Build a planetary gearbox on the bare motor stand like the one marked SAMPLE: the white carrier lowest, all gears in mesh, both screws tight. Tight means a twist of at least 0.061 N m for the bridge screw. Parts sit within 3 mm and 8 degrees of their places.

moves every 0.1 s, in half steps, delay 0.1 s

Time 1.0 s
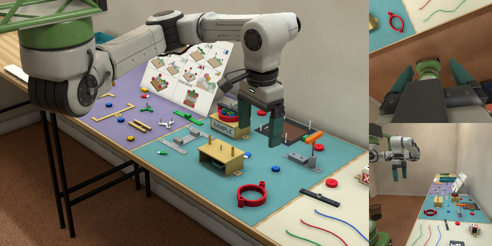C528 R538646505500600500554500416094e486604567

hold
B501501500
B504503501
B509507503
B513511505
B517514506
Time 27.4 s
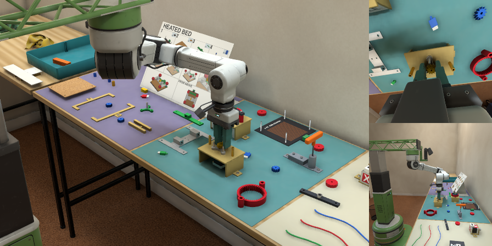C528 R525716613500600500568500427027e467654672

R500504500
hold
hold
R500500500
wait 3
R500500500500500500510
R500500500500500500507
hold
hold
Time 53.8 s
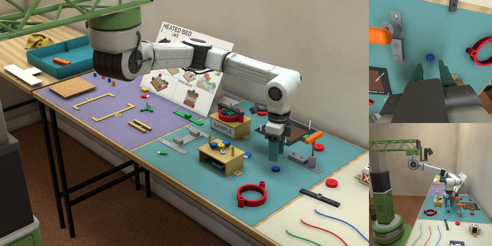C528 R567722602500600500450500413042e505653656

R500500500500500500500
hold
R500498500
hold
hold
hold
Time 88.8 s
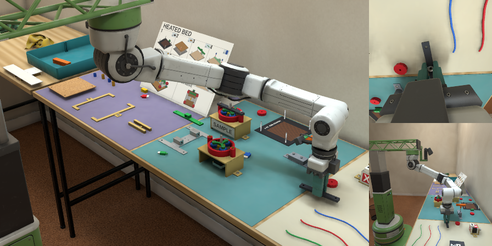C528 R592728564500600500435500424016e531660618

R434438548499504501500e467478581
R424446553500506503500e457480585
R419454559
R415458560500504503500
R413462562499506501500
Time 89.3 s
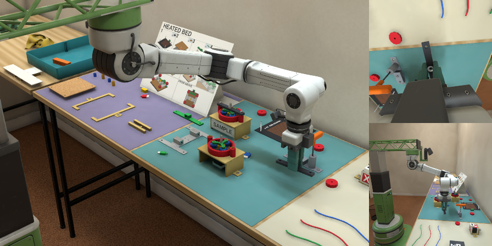C528 R572712579500600500432500426016e518655642

R413466562500506500500e432490574
R413468562501506501500e431486569
R413470562500506503500e426488565
R412474563500506503500e418492563
R411478565e410490559
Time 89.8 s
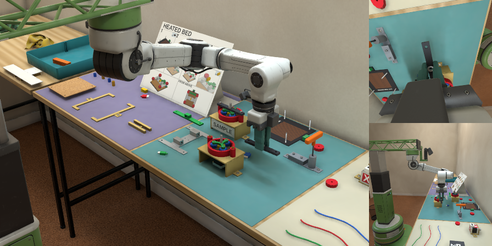C528 R551705593501600500429500430016e503653657

R411480565501504501500
R412484563500506500500
R419492559499506501500
R429500551500504503500
R453512533
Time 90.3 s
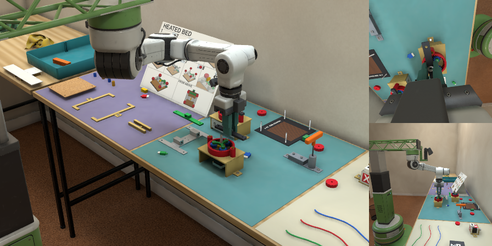C528 R529701609501600500426500433016e477652670

R477518517500502500500
R492514506
hold
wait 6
R500502500
R500504500
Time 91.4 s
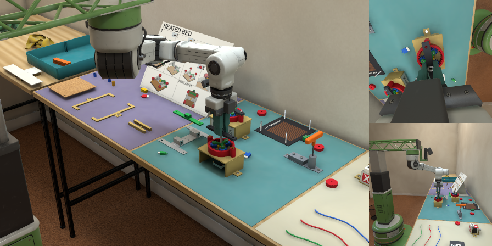C528 R524704612500600500425500434016e467653672

R500508500500498500500
R499510499
R499510499
R500510500
R500510500
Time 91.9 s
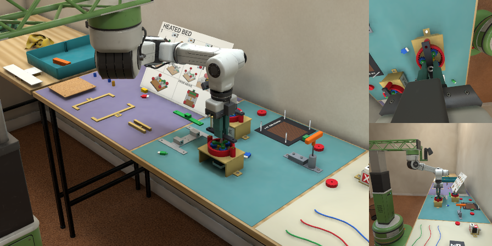C528 R524706612500600500426500433016e467654672

R500508500
R500508500
R500510500
R500510500
R500510500
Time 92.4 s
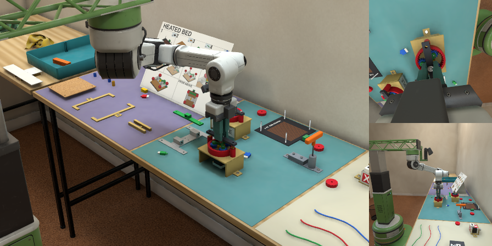C528 R524709612500600500426500433016e466656671

R500510500e503496500
R500508500e501496501
hold
hold
R497500500
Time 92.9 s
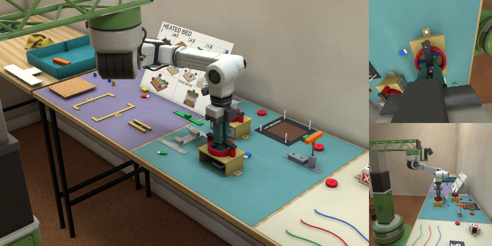C528 R524711612500600500426500433016e466656671

R499500499
R501500499
hold
R499500501
hold
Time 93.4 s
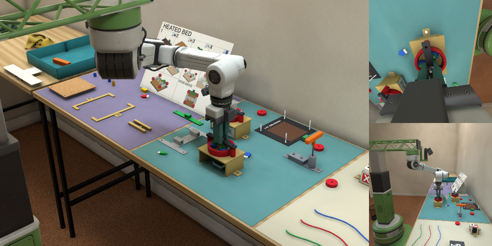C528 R524711612500600500426500433016e466656671

R499500499
R500502497
R501504499
hold
hold
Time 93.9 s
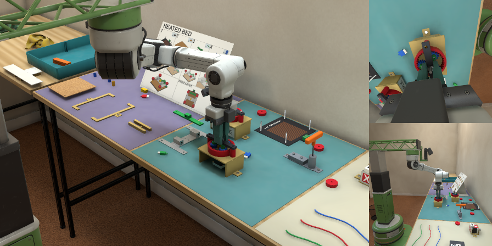C528 R524712612500600500426500433016e466656671

R499500501500500500510
hold
R500500500
hold
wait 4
R500482500
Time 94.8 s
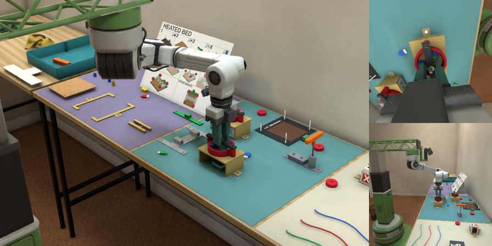C528 R524712612500600500426500433026e466656671

R500464500500498500500
R507458501500488500500
R517464502500474500500
R533476506500450500500
R547488508500428500494e532502492
